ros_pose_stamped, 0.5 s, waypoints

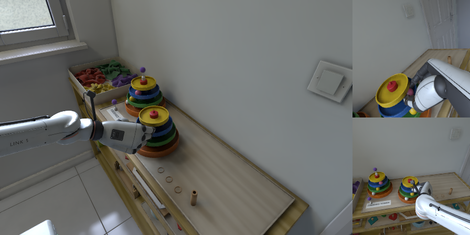R 611 149 130, 73 39 -56, 47 -88 0, 10, tips 22 44 177, 22 89 178, 10 62 96, -14 59 86, -30 57 78. Base. Camera 315 -412 663, 50 62 -61, 79 -61 2
pose: {position: {x: 0.6110, y: 0.1488, z: 0.1300}, orientation: {x: -0.856, y: -0.215, z: -0.455, w: 0.115}}
gripper: {position: 0.0100}
thumb: {thumb_x: 0.0217, thumb_y: 0.0443, thumb_z: 0.1770}
index: {index_x: 0.0221, index_y: 0.0891, index_z: 0.1780}
middle: {middle_x: 0.0095, middle_y: 0.0621, middle_z: 0.0960}
ring: {ring_x: -0.0139, ring_y: 0.0591, ring_z: 0.0858}
little: {little_x: -0.0304, little_y: 0.0575, little_z: 0.0776}
base: {forward: 0.0000, left: 0.0000, turn_left: 0.000}

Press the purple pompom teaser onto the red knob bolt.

pose: {position: {x: 0.6117, y: 0.1496, z: 0.1302}, orientation: {x: -0.858, y: -0.211, z: -0.455, w: 0.112}}
gripper: {position: 0.0145}
thumb: {thumb_x: 0.0218, thumb_y: 0.0409, thumb_z: 0.1770}
index: {index_x: 0.0216, index_y: 0.0926, index_z: 0.1782}
middle: {middle_x: 0.0093, middle_y: 0.0623, middle_z: 0.0957}
ring: {ring_x: -0.0147, ring_y: 0.0591, ring_z: 0.0846}
little: {little_x: -0.0303, little_y: 0.0575, little_z: 0.0770}
base: {forward: 0.0005, left: -0.0001, turn_left: 0.000}
